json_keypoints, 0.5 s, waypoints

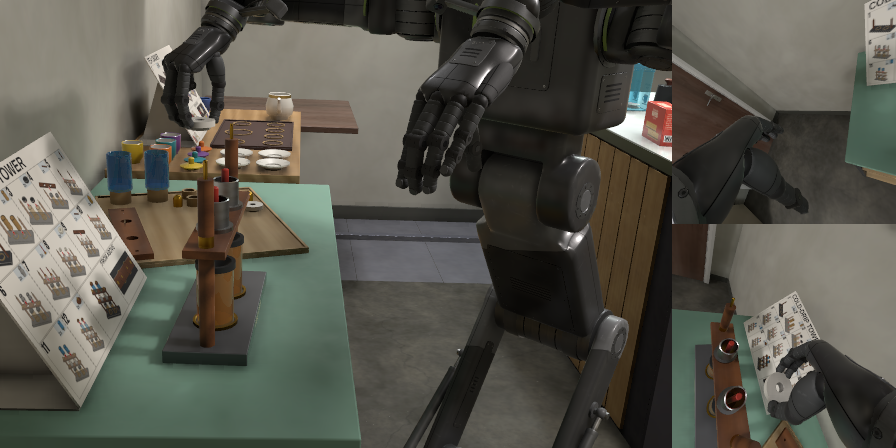R 457 -305 314, 0 0 -100, 100 2 0, 40, tips 15 14 125, 24 69 126, 7 69 126, -10 43 56, -22 42 51. L 512 199 343, 0 0 -100, -100 0 0, 96, tips 15 12 123, 21 -106 124, 4 -106 125, -13 -107 122, -28 -104 102. Base. Camera 1139 633 528, -70 -65 -31, -69 72 4
{"right": {"points": [457.8, -304.9, 434.3, 427.6, -305.8, 314.4, 487.2, -304.3, 314.2], "thumb": [14.5, 14.1, 124.5], "index": [24.4, 68.9, 125.7], "middle": [6.5, 68.5, 125.9], "ring": [-10.0, 43.0, 55.6], "little": [-22.0, 42.1, 50.9]}, "left": {"points": [511.8, 199.2, 463.2, 453.8, 199.2, 343.2, 569.8, 199.3, 343.2], "thumb": [15.1, 12.0, 123.1], "index": [21.1, -105.7, 124.2], "middle": [4.0, -106.2, 125.3], "ring": [-12.5, -106.9, 121.5], "little": [-28.1, -104.4, 102.2]}, "base": [0.0, 0.0, 0.000]}

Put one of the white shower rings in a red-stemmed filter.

{"right": {"points": [505.1, -204.3, 404.3, 483.2, -204.2, 284.2, 528.0, -202.9, 284.4], "thumb": [15.5, 28.1, 122.5], "index": [22.9, 63.3, 123.7], "middle": [5.5, 63.0, 123.5], "ring": [-10.1, 43.3, 55.4], "little": [-21.6, 42.1, 51.1]}, "left": {"points": [512.1, 199.0, 463.2, 453.8, 199.2, 343.4, 569.8, 199.3, 343.1]}, "base": [-0.1, 0.0, 0.000]}
